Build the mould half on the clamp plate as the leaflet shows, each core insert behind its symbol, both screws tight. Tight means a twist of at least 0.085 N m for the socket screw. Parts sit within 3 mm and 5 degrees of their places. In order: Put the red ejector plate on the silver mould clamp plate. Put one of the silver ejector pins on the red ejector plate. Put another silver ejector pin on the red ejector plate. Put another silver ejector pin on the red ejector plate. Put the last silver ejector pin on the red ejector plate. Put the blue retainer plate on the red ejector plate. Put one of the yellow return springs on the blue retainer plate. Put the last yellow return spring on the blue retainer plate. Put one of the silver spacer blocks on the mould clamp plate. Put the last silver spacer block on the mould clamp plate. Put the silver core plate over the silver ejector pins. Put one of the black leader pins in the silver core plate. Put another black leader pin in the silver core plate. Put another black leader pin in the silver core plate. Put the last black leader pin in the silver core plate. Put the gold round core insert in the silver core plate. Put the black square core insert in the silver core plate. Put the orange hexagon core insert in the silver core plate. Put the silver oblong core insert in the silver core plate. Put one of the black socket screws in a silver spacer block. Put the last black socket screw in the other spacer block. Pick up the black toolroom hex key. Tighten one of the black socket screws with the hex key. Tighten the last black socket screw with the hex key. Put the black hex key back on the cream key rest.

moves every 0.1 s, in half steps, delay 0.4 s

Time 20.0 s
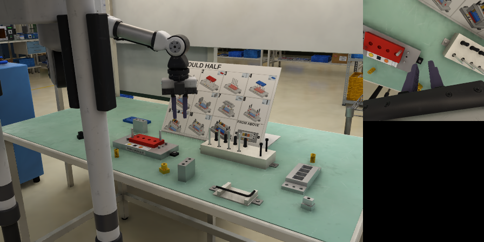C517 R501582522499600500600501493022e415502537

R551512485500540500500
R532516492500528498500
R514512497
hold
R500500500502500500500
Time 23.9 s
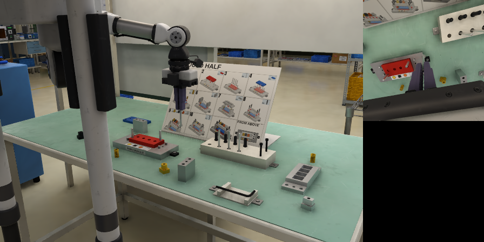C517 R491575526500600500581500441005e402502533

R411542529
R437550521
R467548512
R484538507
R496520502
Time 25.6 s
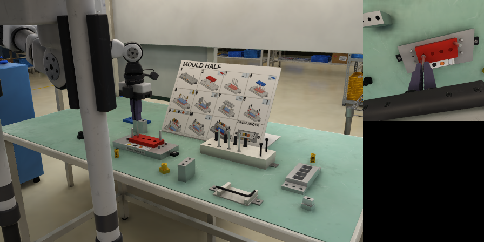C517 R459589537499600500581500441005e373511516

R500508500
hold
hold
hold
R500500500500498500510
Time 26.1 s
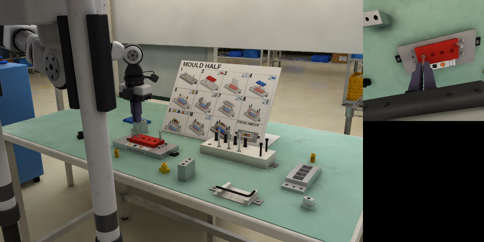C517 R459590537500600500581500441005e373511517

R500500500500498498508
hold
hold
hold
hold
hold
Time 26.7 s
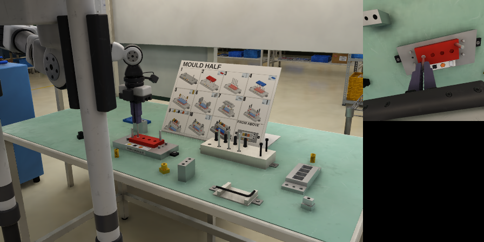C517 R459591537500600500581499442008e373512516

hold
R500482500
R500464500
R502448500
R510446495500502500509
R537452486
R571464474
R600478463
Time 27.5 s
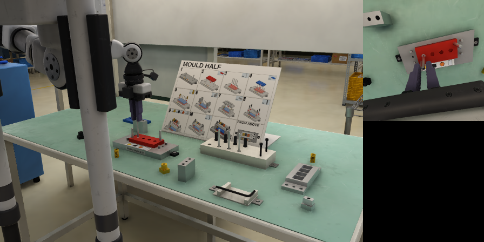C517 R459586537500600500581500442013e373509515

R614488458
R622496454e616496572
R622500456e624502566
R622504456
R620506456
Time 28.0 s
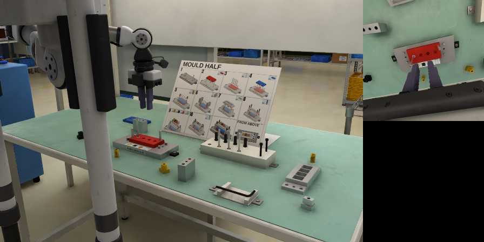C517 R474577532500600500581500441022e388503526

R620512454
R618514456
R608520460
R592522465
R563526477
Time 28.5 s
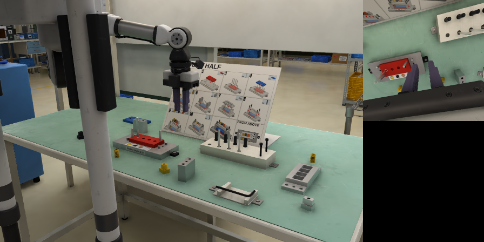C517 R501577522500600500581500441022e414503537

R537524486
R516516495
hold
hold
hold
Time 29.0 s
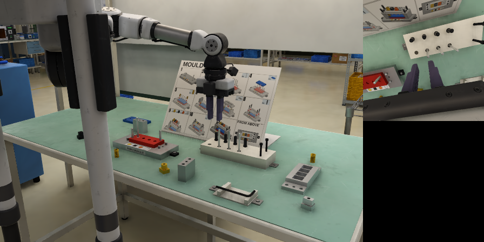C517 R526582512499600500581501441022e442506541

R500514500498500500500
R502530500
R502538500
R500536502
R500532500
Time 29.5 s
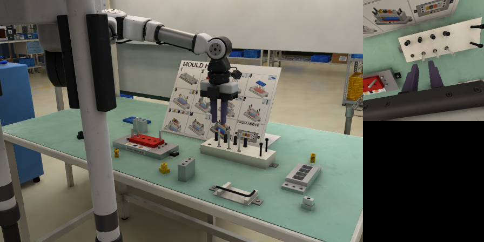C517 R528585512500600500581500441022e444507541

R500528500
R500516500
hold
hold
R500500500500500500478
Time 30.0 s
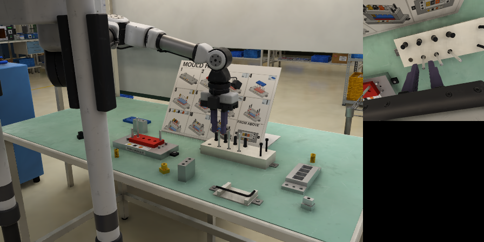C517 R528593511500600500581500441022e446512542

hold
hold
hold
hold
hold
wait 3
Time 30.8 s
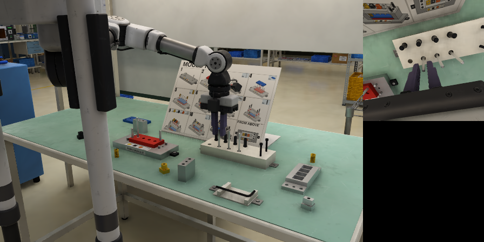C517 R528594512500600500581500441005e446512542

hold
R500482500
R500464500
R496448502e492480496
R486444505
R459446514
R427452524
R402460533
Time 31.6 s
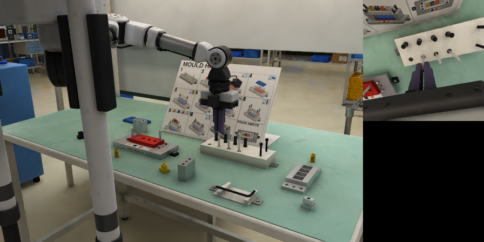C517 R528588512500600500581500441005e445510541

R388466538
R380476540500500502500
R378484540
R378492540
R378500540
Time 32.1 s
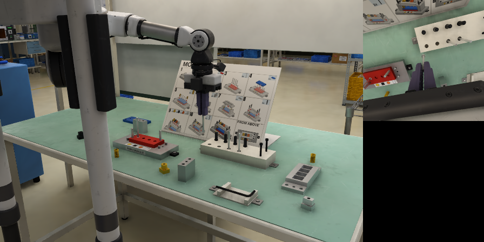C517 R509577518500600499581499441005e423503539

R380512540e375516438
R386526538e391524438
R407542531
R433552524502500502500
R463550514
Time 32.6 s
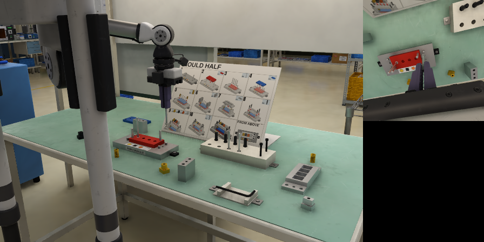C517 R479575528500600499581499441005e390503527

R484538507
R496520502
hold
R500502500
R500500500
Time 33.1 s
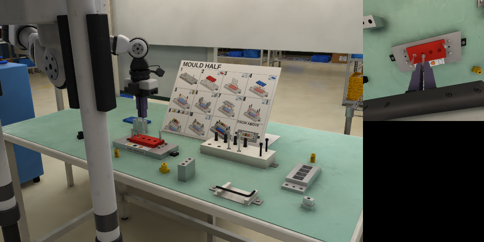C517 R464585533500600500581500441005e377508519

hold
R500502500
R500510500
R500512500
R500508500
R500506500
R500506500
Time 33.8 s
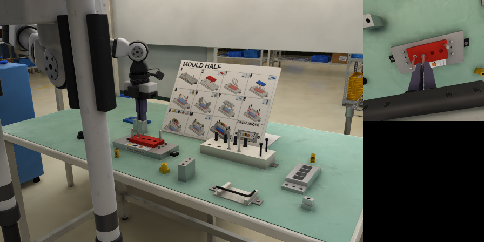C517 R464587533500600500581500441005e377509519

R500508500
R500508502
R500508500
R500504500
hold
